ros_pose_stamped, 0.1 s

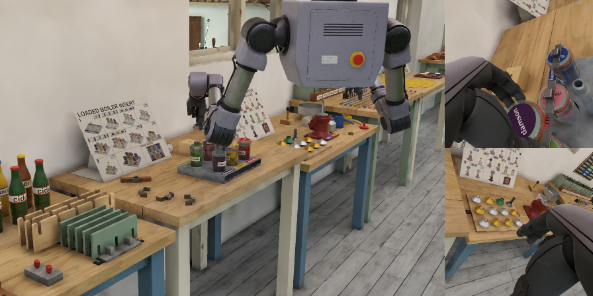R 496 -329 317, 6 0 -100, 100 0 6, 96, tips 15 -12 123, 26 105 124, 5 106 125, -16 106 122, -40 102 103. L 503 335 200, 0 0 -100, -99 13 0, 50, tips 16 -14 125, 23 -78 125, 5 -79 125, -12 -44 56, -28 -40 51. Base. Camera -1588 658 709, 94 -19 -28, -19 -98 2
right_pose: {position: {x: 0.4956, y: -0.3286, z: 0.3167}, orientation: {x: 0.707, y: 0.707, z: 0.023, w: 0.022}}
right_gripper: {position: 0.0960}
right_thumb: {thumb_x: 0.0150, thumb_y: -0.0121, thumb_z: 0.1231}
right_index: {index_x: 0.0259, index_y: 0.1054, index_z: 0.1244}
right_middle: {middle_x: 0.0050, middle_y: 0.1063, middle_z: 0.1253}
right_ring: {ring_x: -0.0161, ring_y: 0.1062, ring_z: 0.1217}
right_little: {little_x: -0.0397, little_y: 0.1020, little_z: 0.1032}
left_pose: {position: {x: 0.5030, y: 0.3351, z: 0.2001}, orientation: {x: -0.661, y: 0.750, z: 0.000, w: 0.003}}
left_gripper: {position: 0.0499}
left_thumb: {thumb_x: 0.0157, thumb_y: -0.0137, thumb_z: 0.1245}
left_index: {index_x: 0.0233, index_y: -0.0780, index_z: 0.1254}
left_middle: {middle_x: 0.0050, middle_y: -0.0791, middle_z: 0.1253}
left_ring: {ring_x: -0.0118, ring_y: -0.0436, ring_z: 0.0558}
left_little: {little_x: -0.0277, little_y: -0.0402, little_z: 0.0511}
base: {forward: 0.0000, left: 0.0000, turn_left: 0.000}

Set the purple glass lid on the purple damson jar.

right_pose: {position: {x: 0.4959, y: -0.3295, z: 0.3171}, orientation: {x: 0.707, y: 0.707, z: 0.023, w: 0.022}}
right_thumb: {thumb_x: 0.0150, thumb_y: -0.0120, thumb_z: 0.1231}
left_pose: {position: {x: 0.5033, y: 0.3341, z: 0.2001}, orientation: {x: -0.661, y: 0.750, z: 0.000, w: 0.003}}
left_gripper: {position: 0.0345}
left_thumb: {thumb_x: 0.0204, thumb_y: -0.0617, thumb_z: 0.1067}
left_index: {index_x: 0.0212, index_y: -0.0533, index_z: 0.1194}
left_middle: {middle_x: 0.0050, middle_y: -0.0549, middle_z: 0.1172}
left_ring: {ring_x: -0.0119, ring_y: -0.0436, ring_z: 0.0559}
left_little: {little_x: -0.0280, little_y: -0.0401, little_z: 0.0512}
base: {forward: -0.0140, left: 0.0286, turn_left: 0.000}
